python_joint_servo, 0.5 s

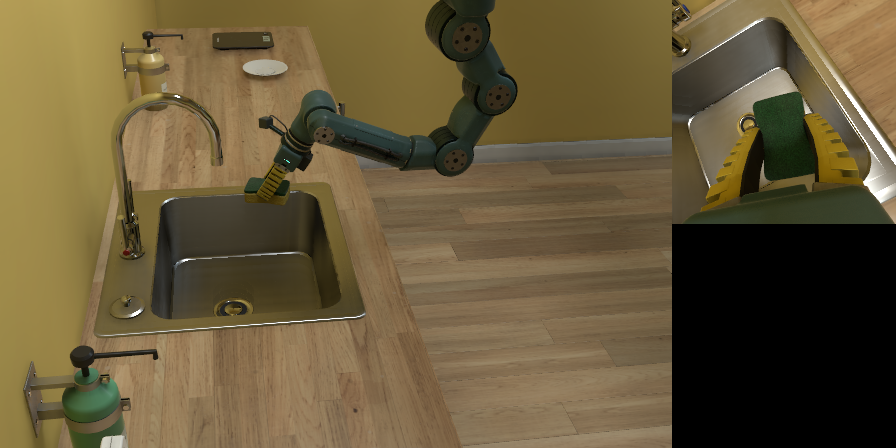R joints -3 -34 49 97 -10 -83 18, 383 -77 981, 49 -14 -86, -27 -96 0, 50. Torso joints 407. Base. Camera 471 1413 1822, -14 -84 -53, -99 15 2
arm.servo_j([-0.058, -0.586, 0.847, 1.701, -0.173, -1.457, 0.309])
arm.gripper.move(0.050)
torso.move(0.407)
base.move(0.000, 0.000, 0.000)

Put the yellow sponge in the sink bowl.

arm.servo_j([-0.155, -0.370, 0.654, 1.379, -0.234, -1.167, 0.461])
arm.gripper.move(0.048)
